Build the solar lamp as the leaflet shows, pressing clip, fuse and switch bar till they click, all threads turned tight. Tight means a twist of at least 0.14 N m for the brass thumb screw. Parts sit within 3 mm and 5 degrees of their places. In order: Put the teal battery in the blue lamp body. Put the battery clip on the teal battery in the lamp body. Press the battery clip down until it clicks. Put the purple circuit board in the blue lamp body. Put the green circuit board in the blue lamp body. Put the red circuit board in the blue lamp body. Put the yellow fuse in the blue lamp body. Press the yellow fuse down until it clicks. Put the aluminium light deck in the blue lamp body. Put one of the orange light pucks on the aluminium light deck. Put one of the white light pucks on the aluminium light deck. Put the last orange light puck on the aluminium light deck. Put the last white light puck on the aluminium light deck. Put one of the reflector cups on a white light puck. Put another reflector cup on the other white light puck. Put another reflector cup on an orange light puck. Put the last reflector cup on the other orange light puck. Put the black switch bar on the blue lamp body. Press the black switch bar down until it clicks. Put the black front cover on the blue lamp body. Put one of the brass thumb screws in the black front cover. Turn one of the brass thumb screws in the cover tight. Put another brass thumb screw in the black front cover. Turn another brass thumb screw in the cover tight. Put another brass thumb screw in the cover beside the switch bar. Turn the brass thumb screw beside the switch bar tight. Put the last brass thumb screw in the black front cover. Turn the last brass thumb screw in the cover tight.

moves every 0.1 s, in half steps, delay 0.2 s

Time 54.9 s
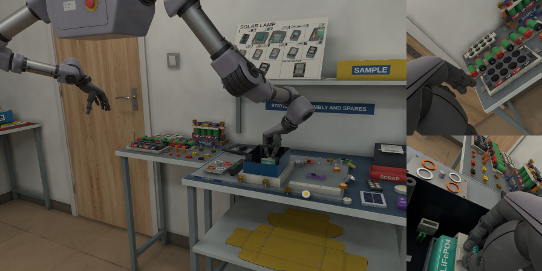C514 R567593542495600503433495574000t515538624i521556626m505543574r489540566l473538559e529513483 L379552605500600500452500412096t515512623i526395624m505394625r484394622l460398603e303482536

R498516499
R498520499
R499524497i500501500
R497524496
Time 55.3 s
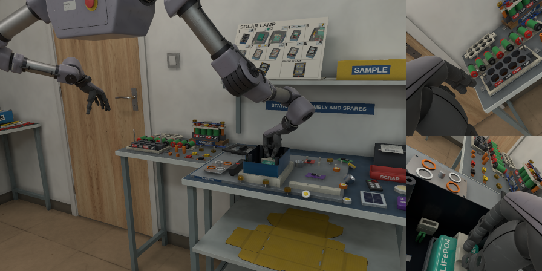C514 R567594542495600503433494574000t515537624i521555625m505543574r489540566l473538559e529513484 L379552605500600500452500412096t515512623i526395624m505394625r484394622l460398603e303482536

R497528496
R495530497t499499500
R496500498500500500500
Rt500504499i500497499m500500499r500500499
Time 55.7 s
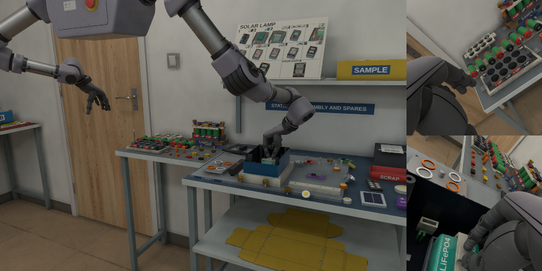C514 R567594542494600503433494574000t515538624i521556625m505543574r489540566l473538559e529513485 L379552605500600500452500412096t515512623i526395624m505394625r484394622l460398603e303482536

R497502501501502498500t501510497i499491496m500500497r500500497l500500498
R499502502t502516495i499486494
Rm500500497r500500497l500500497
R500502500500500500500m500500497r500500497
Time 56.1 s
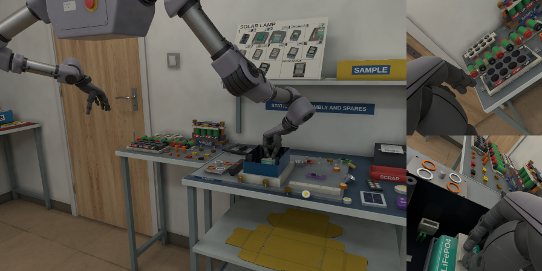C514 R567594542495600503433494574000t515540624i521555625m505543572r489540564l473538559e529514483 L379552605500600500452500412096t515512623i526395624m505394625r484394622l460398603e303482536

R500500500t502511496i499488495m500500497l500500498
R500492500t501508497i499491496m500500497r500500497l500500498
R500484500t501505498i500493498m500500497r500500497l500500498
R500484500t501503499i500497499m500500497l500500498
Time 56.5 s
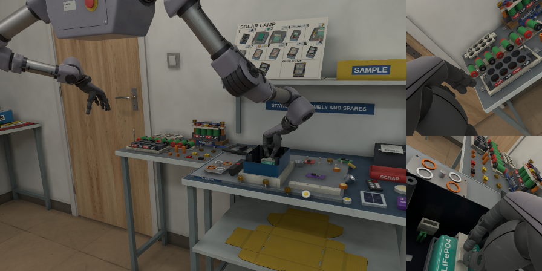C514 R567594542495600503433494574000t515540624i521555625m505543569r489540561l473538556e529514482 L378552605500600500452500412096t515512623i526395624m505394625r484394622l460398603e303482536

Rt500495501i500504502m500500506r500499506l500500505
Rm500500506r500499506l500500505
Rm500500506r500500506
Rm500500503
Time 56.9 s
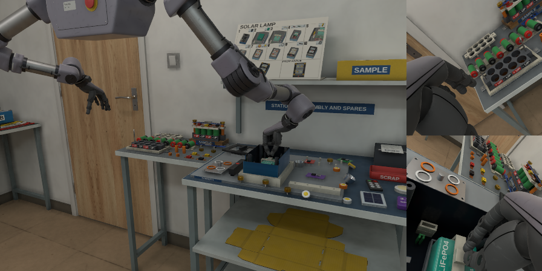C514 R567591542495600503433494574000t515540624i521554625m505543569r489540562l473537557e529513481 L378552605500600500452500412096t515512623i526395624m505394625r484394622l460398603e303482536

R500498500m500500502
R500486500r500500501
R500472500
R500460500
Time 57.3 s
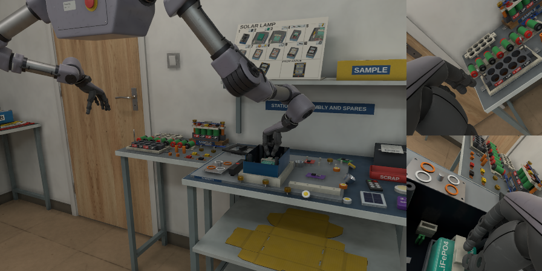C514 R567590542495600503433494574000t515538624i521555626m505543574r489540566l473538559e529513480 L378552605500600500452500412096t515512623i526395624m505394625r484394622l460398603e303482536

R500456500
R500468500
R500486500
hold
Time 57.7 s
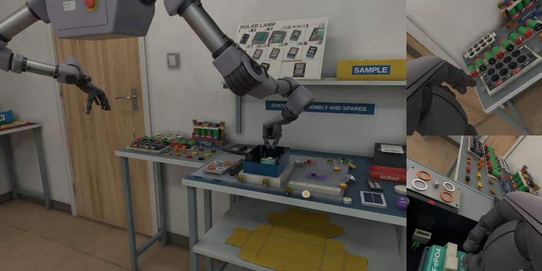C514 R567582542495600503433495574000t515538624i521555626m505543574r489540566l473538559e530512474 L379552605500600500452500412096t515512623i526395624m505394625r484394622l460398603e303482536

hold
hold
Rt500496501i500505501
Rt500483503i502520503
Rt500466502i503537502
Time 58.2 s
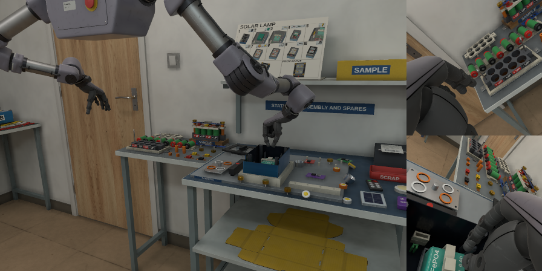C514 R567582542495600503433494574000t515537624i521556626m505543574r489540566l473538559e530512474 L379552605500600500452500412096t515512623i526395624m505394625r484394622l460398603e303482536

Rt501460499i504542498
Rt501465496i503531496
hold
Rt500490498
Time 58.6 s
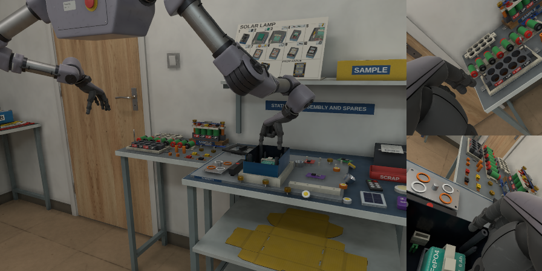C514 R567582542495600503433494574059t515498625i525600626m505543574r489540566l473538559e530512474 L379552605500600500452500412096t515512623i526395624m505394625r484394622l460398603e303482536

hold
Rt500506501i500499500
R500494500t500510501i500496501
R500488500t499512501i499493501
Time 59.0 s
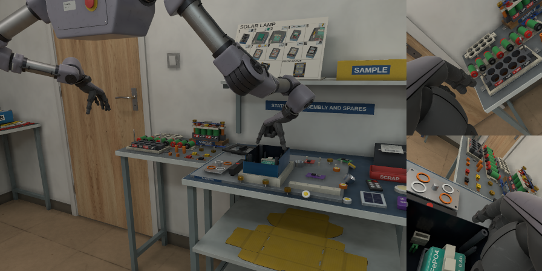C514 R567582542495600503433494574070t515489623i526605625m505543574r489540566l473538559e530512474 L379552605500600500452500412096t515512623i526395624m505394625r484394622l460398603e303482536

R501488498t500510500i499491501
Rt500510495i499489500
Rt500511490i499489496
Rt500511486i499489492
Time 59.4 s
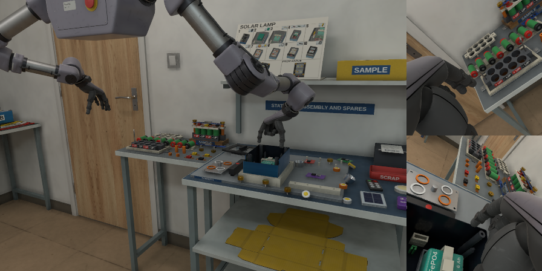C514 R567580542495600503433494574050t515503624i525594626m505543574r489540566l473538559e531511473 L379552605500600500452500412096t515512623i526395624m505394625r484394622l460398603e303482536

Rt500511488i499490488
Rt500504493i499491487
Rt500504497i500497493
Ri500496496
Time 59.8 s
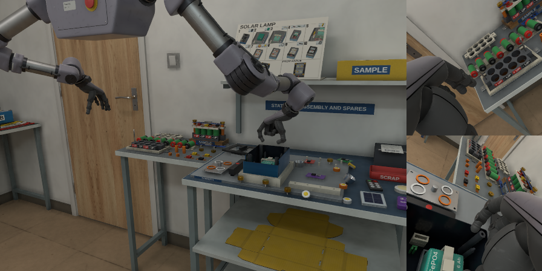C514 R567580542495600503433494574030t515517609i524579614m505543574r489540566l473538559e531511473 L379552605500600500452500412096t515512623i526395624m505394625r484394622l460398603e303482536

Rt500504499i500499500 B501497500
Rt501509499i500492499m500500498r500500498l500500498 B502490500
Rt500501500i500498499m500501500r500501500l500500501 B504481500
Rt500503500i500496498m500500499r500500499l500500499 B506470499
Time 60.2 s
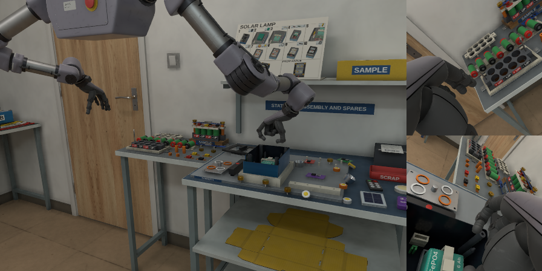C514 R568580542495600503433494574024t516520608i523575610m505543574r489540566l473538559e532511473 L379551605500600500452500412096t515512623i526395624m505394625r484394622l460398603e304482536

Rt499495501i500502500m500500501r500500501l500500501 B508461499
Rt500497500 B509452499
B511445500
B512438499
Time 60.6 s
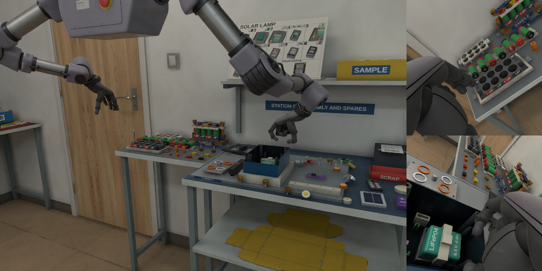C514 R582580537495600503433494574024t515520609i523574610m505543574r489540566l473538559e546511468 L394551600500600500452500412096t515512623i526395624m505394625r484394622l460398603e319482531

B513435499
B514431499
B515428499
B514428499
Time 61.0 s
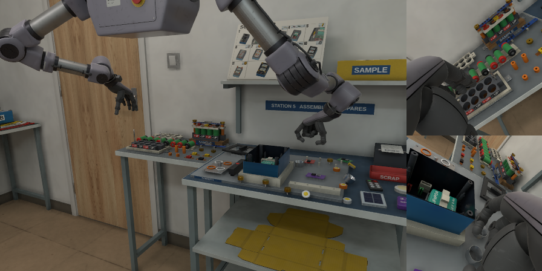C514 R608580528495600503433494574025t516519608i523574610m505543574r489540566l473538559e572511460 L420551592500600500452500413096t515512623i526395624m505394625r484394622l460398603e345482523

B514430499
B513434499
B513437499
B511444499
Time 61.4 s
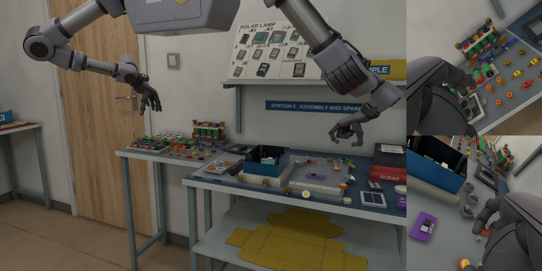C514 R637580518495600503434494574025t516519608i523574610m505543574r489540566l473538559e601511450 L449552583500600500451500413096t515512623i526395624m505394625r484394622l460398603e373482515

B510450499
B508457499
B507466500
B505476500
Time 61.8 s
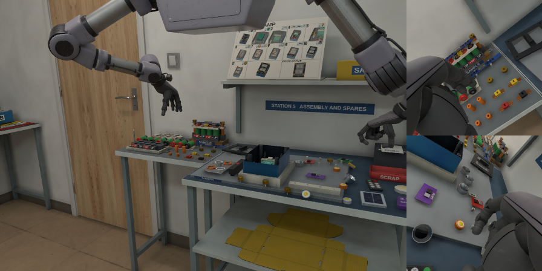C514 R658580511495600503434494575025t516519608i523574610m505543574r489540566l473538559e621511443 L471552576500600500451500413096t515512623i526395624m505394625r484394622l460398603e394482508

B503486500
hold
hold
hold
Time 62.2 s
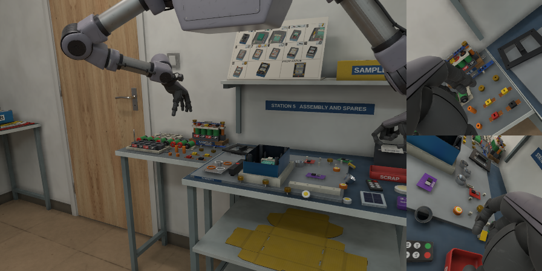C514 R665580509495600503434494575025t516519608i523574610m505543574r489540566l473538559e628511441 L477552574500600500451500413096t515512623i526395624m505394625r484394622l460398603e401482506

hold
hold
hold
R463514508490498506500
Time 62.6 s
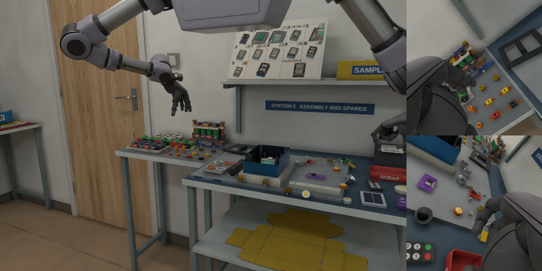C514 R664580509495600503434494575025t516519608i523574610m505543574r489540566l473538559e628511441 L477552574500600500451500413096t515512623i526395624m505394625r484394622l460398603e401482506

R426526519480496515500
R402534528476496517500
R403534526474496516500
R407534521474496516500
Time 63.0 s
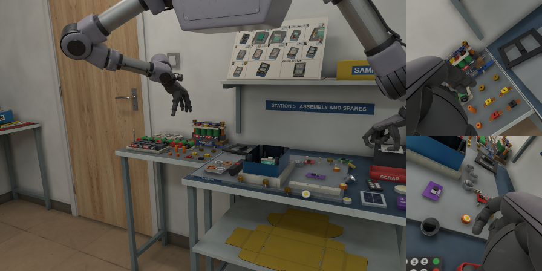C514 R652585512487599492433497574025t516519608i523574610m505543574r489540566l473538559e621516447 L477552574500600500451500413096t515512623i526395624m505394625r484394622l460398603e401482506

R405534525473496518500
R408534524474496516500
R406534523474496516500
R404534524473496518500
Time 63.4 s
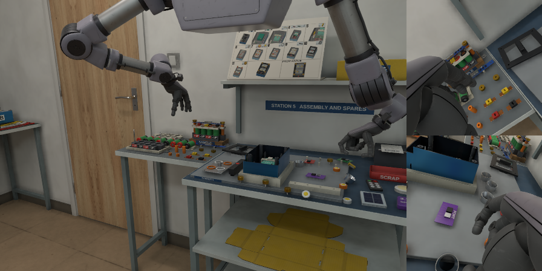C514 R633591516477594474431503572025t516519608i523574610m505543574r489540566l473538559e610522458 L477552574500600500451500413096t515512623i526395624m505394625r484394622l460398603e401482506

R405534525474496516500
R408534524474496516500
R412534521475496515500
R442520514485498508500
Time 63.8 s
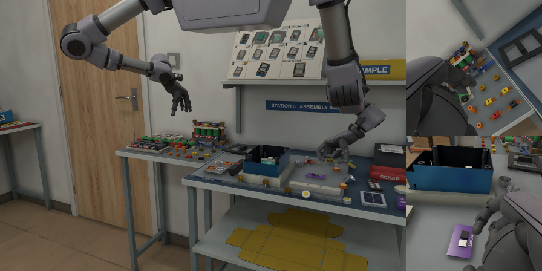C514 R613598520467583456428507569025t516519608i523574610m505543574r489540566l473538559e600524472 L477552574500600500451500413096t515512623i526395624m505394625r484394622l460398603e401482506

hold
R501500498500500500500
hold
hold
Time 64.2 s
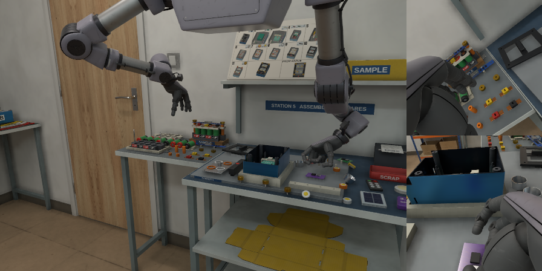C514 R605601521464579450427509568025t516519608i523575610m505543574r489540566l473538559e597523478 L477552574500600500451500413096t515512623i526395624m505394625r484394622l460398603e401482506

hold
hold
R501518498
R503534499
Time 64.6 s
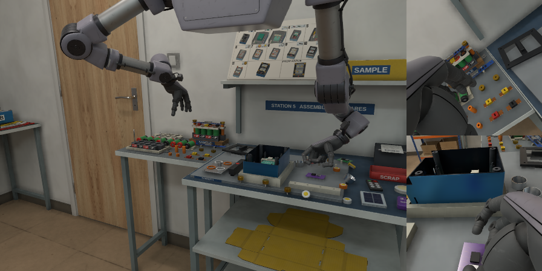C514 R605601521464579450427509568025t516519608i523575610m505543574r489540566l473538559e597523478 L477552574500600500451500413096t515512623i526395624m505394625r484394622l460398603e401482506

R502536501
R502528501500500500500
R500522500
R500518500
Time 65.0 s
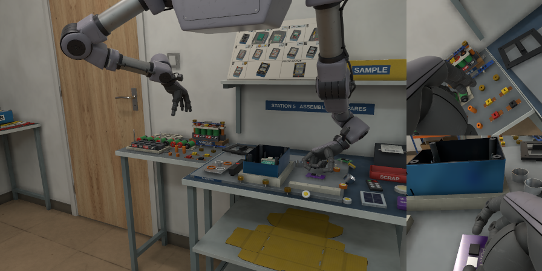C514 R605607521463579450427509568025t516519608i523575610m505543574r489540566l473538559e600519484 L477552574500600500451500413096t515512623i526395624m505394625r484394622l460398603e401482506

R499512502
hold
hold
Rt500503500i500498500
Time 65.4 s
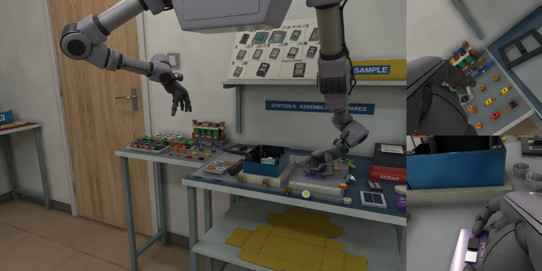C514 R605610521464579450427509568025t516519608i523574610m505543574r489540566l473538559e602517489 L477552574500600500451500413096t515512623i526395624m505394625r484394622l460398603e401482506

Rt500506500i500495500
hold
Ri500495500
Ri500495500
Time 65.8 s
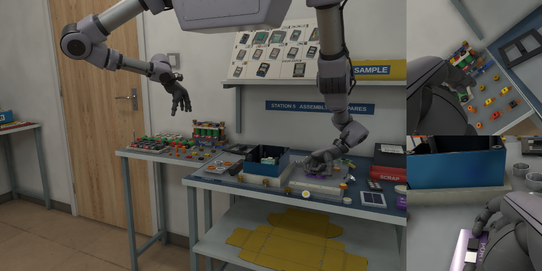C514 R605610521464579450427509568019t516523608i523571610m505543574r489540566l473538559e602517488 L477552574500600500451500413096t515512623i526395624m505394625r484394622l460398603e401482506

Ri500495500
Rt500501500i500499500
Rt500498500i500499499
Rt500501499i500497498m500500499r500500499l500500499
Rt500503499i500495498m500500497r500500497l500500497
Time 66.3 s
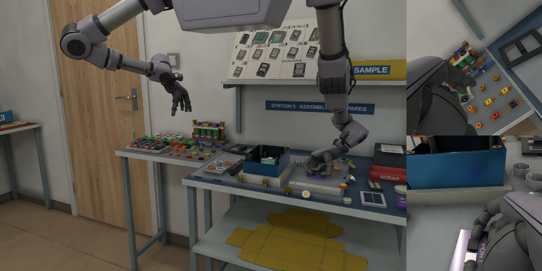C514 R605610521464579450427509568016t516525608i523567610m505543574r489540566l473538559e602517488 L477552574500600500451500413096t515512623i526395624m505394625r484394622l460398603e401482506

Rt500503499
Rt500503499i500496499m500500497r500500497
Rt500502500i500497500m500500497r500500497l500500498
Rt500501500m500500497
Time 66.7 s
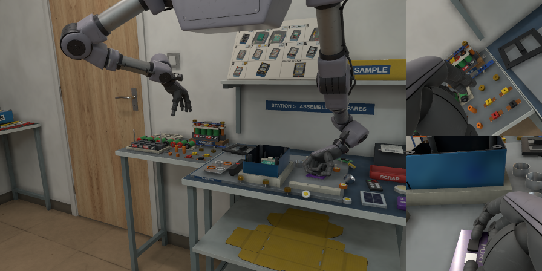C514 R605610521464579450427509568015t516525608i523566609m505544571r489540563l473538557e602517488 L477552574500600500451500413096t515512623i526395624m505394625r484394622l460398603e401482506

Rm500500497r500501498l500501498
R502498501t500502499
R505486504506500496500i500496498r500501498
R507470508513500491500t500501500i500497499m500501499l500501499
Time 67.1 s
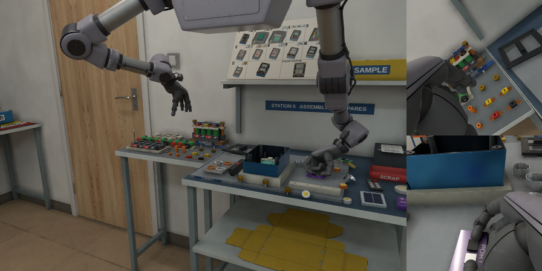C514 R605610521464579450427509568015t516525608i523566610m505544568r489541561l473538555e602517488 L477552574500600500451500413096t515512623i526395624m505394625r484394622l460398603e401482506

R507470508520498485500r500500499
R512480512527498482500t500502499
R517486520530496479500t500501499
R517490520533496478500m500499501r500500501l500499501
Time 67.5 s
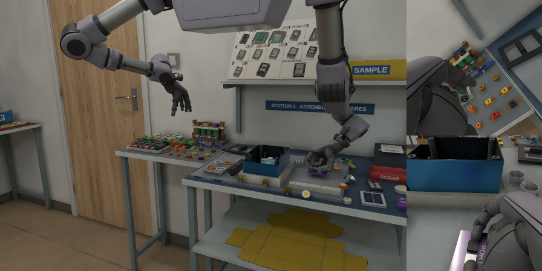C514 R607605523470586459427507568015t516524609i523565610m505544567r488541559l473539554e595524475 L477552574500600500451500413096t515512623i526395624m505394625r484394622l460398603e401482506

R516492521533496478500
R515492519533498478500
R517492520533498478500
R515492519532498480500
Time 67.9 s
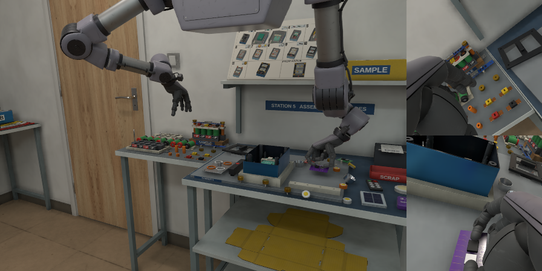C514 R611603528485597480426503567015t516525608i523565610m505544567r488541560l473538554e591527466 L477552574500600500451500413096t515512623i526395624m505394625r484394622l460398603e401482506

R515492519532496480500
R517492520533496478500
R518494518533498478500
R515496519534498481500
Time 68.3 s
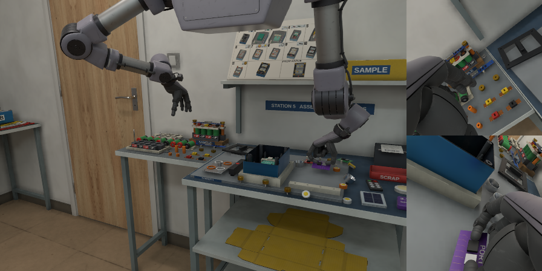C514 R615602533500600503425499566015t516525608i523565610m505543567r488541560l473538554e588529458 L477552574500600500451500413096t515512623i526395624m505394625r484394622l460398603e401482506

R515496519534496481500
R517494520535496479500
R517496520535498479500
R517498520535498479500
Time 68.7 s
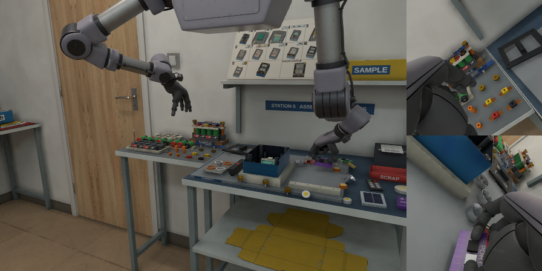C514 R619600538514596526423494563015t516525608i523565610m505543567r488541560l473538554e586529452 L477552574500600500451500413096t515512623i526395624m505394625r484394622l460398603e401482506

R515500519534496481500
R517498520534496481500
R517500520534496481500
R517502520534496481500
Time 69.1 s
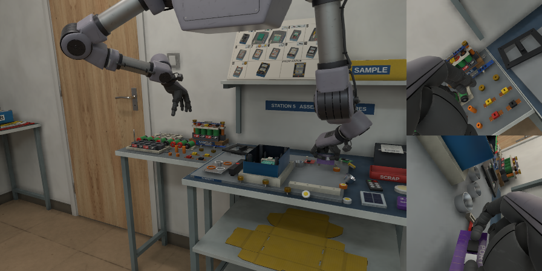C514 R623599543526584548420490559015t516525608i523565610m505543567r488541560l473538554e587529448 L477552574500600500451500413096t515512623i526395624m505394625r484394622l460398603e401482506

R516508517533498483500
R516514517529498485500
R511512510519498489500
R505504507
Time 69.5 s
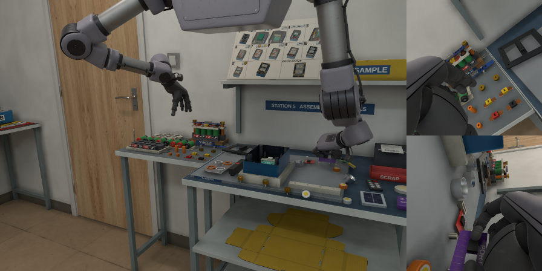C514 R627600548534566566418487555015t516525608i523565610m505543567r488541560l473538554e591528448 L477552574500600500451500413096t515512623i526395624m505394625r484394622l460398603e401482506

hold
hold
hold
hold
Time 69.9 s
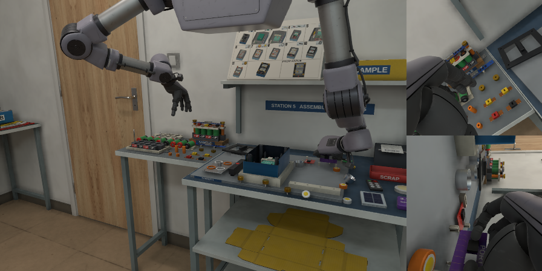C514 R628601549536561570417487554015t516525608i523565610m505543567r488541560l473538554e592528449 L477552574500600500451500413096t515512623i526395624m505394625r484394622l460398603e401482506

hold
R498500499
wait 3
R497502501501500498500
R496504500500502491500
R496504500502502487500
R496500500502502492500
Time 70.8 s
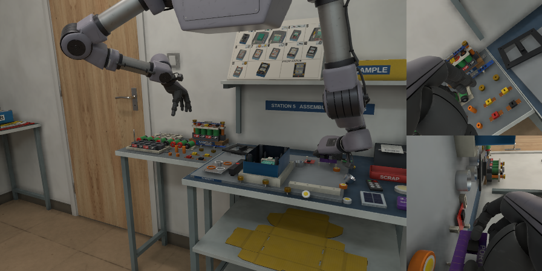C514 R627601549537561571417488554015t516525608i523565610m505543567r488541560l473538554e591528448 L477552574500600500451500413096t515512623i526395624m505394625r484394622l460398603e401482506

R500500500
R502502501
R499506502
hold
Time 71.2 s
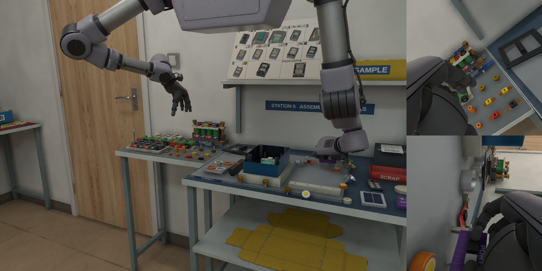C514 R627601549541558570417491555015t516525608i523565610m505543567r488541560l473538554e590529448 L477552574500600500451500413096t515512623i526395624m505394625r484394622l460398603e401482506

R497504501
R500506500
R500506500501500503500
hold
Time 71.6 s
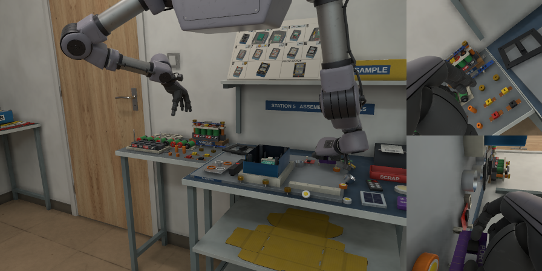C514 R627602549541558570417491555015t515525608i523565610m505543567r488541560l473538554e590529449 L477552574500600500451500413096t515512623i526395624m505394625r484394622l460398603e401482506

hold
hold
R500502500
R500506500501500503500
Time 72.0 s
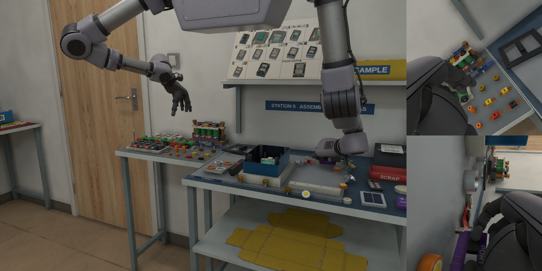C514 R627603549540558571417490555015t515524608i523565610m505543567r488541560l473538554e590528449 L477552574500600500451500413096t515512623i526395624m505394625r484394622l460398603e401482506

R500508500503500504500
R500508500503500504500
R500508500503500504500
R500508500
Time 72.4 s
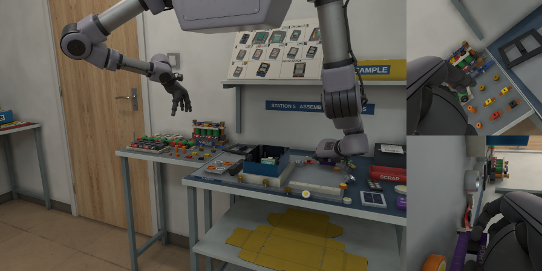C514 R627604549539558571417488555015t515524609i523565610m505543567r488541560l473538554e592528450 L477552574500600500451500413096t515512623i526395624m505394625r484394622l460398603e401482506

R501508498501500503500
hold
hold
hold
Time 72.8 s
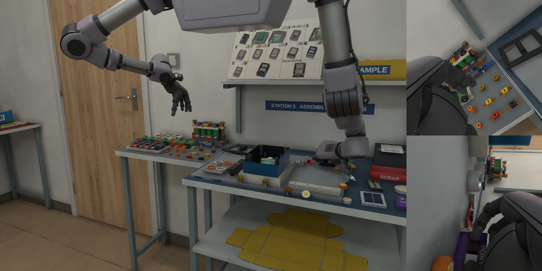C514 R627605549538558572417486555015t515524608i523565610m505543567r488541560l473538554e593528451 L477552574500600500451500413096t515512623i526395624m505394625r484394622l460398603e401482506

Rt501501500i500498499
Rt501500500i500499500
Rt500499500i500501500
hold
Rt499498500i500502500
Rt500496500i501505500m500500503r500499502l500500502
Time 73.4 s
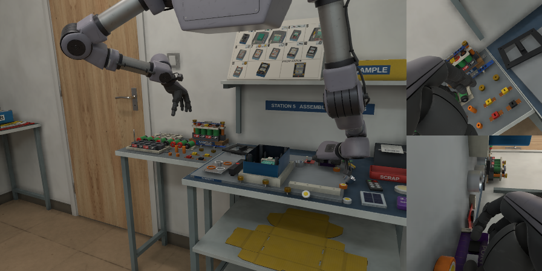C514 R627605549538558572417486555016t516524609i523566610m505543567r488541560l473538554e593528451 L477552574500600500451500413096t515512623i526395624m505394625r484394622l460398603e401482506

Rt500495500i501507500m500500505r500499504l500499503
Rm500500505r500499505l500499504
Rt500499500m500500504
Rr500500502l500500502
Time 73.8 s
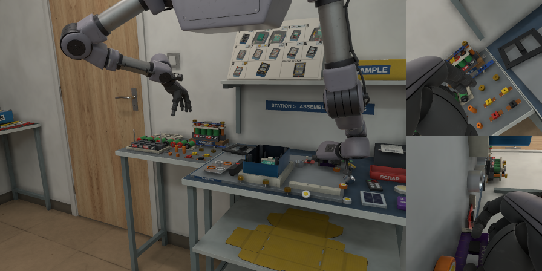C514 R627606549538558572417486555023t515520608i523571610m505543571r489540563l473538557e593528451 L477552574500600500451500413096t515512623i526395624m505394625r484394622l460398603e401482506

Rr500500501
Rr500500501
hold
R500498500
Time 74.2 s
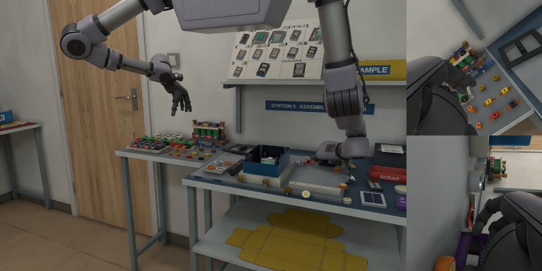C514 R627605549538558572417486555024t515519609i523573610m505543574r489540565l473538559e593528451 L477552574500600500451500413096t515512623i526395624m505394625r484394622l460398603e401482506

R500482500
R498464499
R498452499
R500454500
